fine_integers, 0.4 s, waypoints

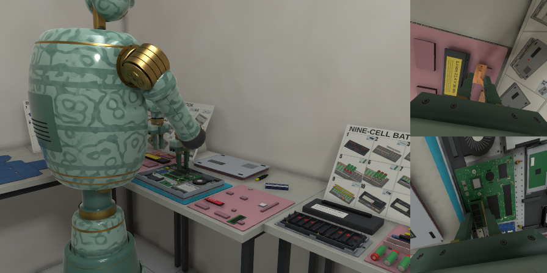R 419 27 45, 0 0 -100, -100 2 0, 29. L 530 340 50, 1 -1 -100, 100 1 1, 24. Base. Camera -538 -1045 506, 70 68 -22, 70 -71 1
41916,2656,4478,21994,-22359,-26,2877,53008,33995,5022,22083,22209,-9,2445,0,0,0

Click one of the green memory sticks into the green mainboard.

41874,2542,3973,22007,-22396,-32,22,53012,33980,5022,22083,22210,-9,2445,2,1,0
